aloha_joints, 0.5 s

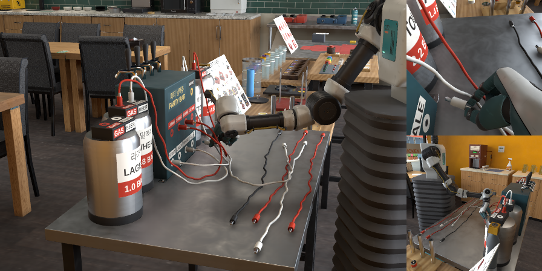R joints 29 0 60 -43 -90 150, 525 -371 46, 47 -32 -82, -70 -70 -14, 0, tips 16 37 125, 17 56 126, 6 45 63, -10 42 56, -22 42 52. Torso joints 360. Base. Camera 726 1391 630, -9 -95 -30, -100 9 0
[0.498, -0.005, 1.044, -0.747, -1.572, 2.624, 0.00, 0.016, 0.037, 0.125, 0.017, 0.056, 0.126, 0.006, 0.045, 0.063, -0.010, 0.042, 0.056, -0.022, 0.042, 0.052, 0.360, 0.000, 0.000, 0.000]

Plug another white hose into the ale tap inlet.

[0.381, -0.001, 1.242, -0.706, -1.413, 2.355, 0.00, 0.016, 0.046, 0.122, 0.018, 0.046, 0.122, 0.006, 0.045, 0.063, -0.010, 0.043, 0.056, -0.022, 0.041, 0.051, 0.360, 0.000, 0.000, 0.000]
